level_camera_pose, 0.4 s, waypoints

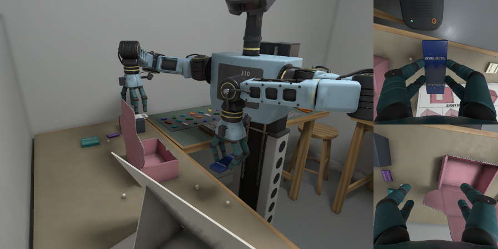R -211 297 944, 1 100 0, 61 0 -79, 93, tips 19 -55 131, 19 54 132, -19 54 131, -19 -54 131. L 130 370 640, 0 100 0, 67 0 -74, 34, tips 18 24 130, 19 -27 131, -19 -26 131, -19 24 130. Base. Camera 521, 0 37 93, 100 -1 0
R447574486501600500561500421093t500500500i500500500m500500500r500500500 L533592410500600500567500426034t500500500i500500500m500500500r500500500 B500500500

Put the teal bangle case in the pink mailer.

R414574510499600500550500413097t500499500i500502500m500502500r500498500 L533592410500600500567500426019t500477491i500540479m500540479r500462480
